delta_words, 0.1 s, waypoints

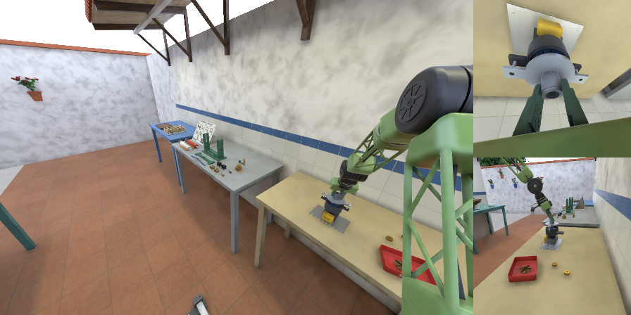R 560 577 704, 16 90 40, -93 0 38, 31. Base. Camera 740, 0 43 90, 100 0 0

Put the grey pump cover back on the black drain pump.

R down 2 close 6 B500500500
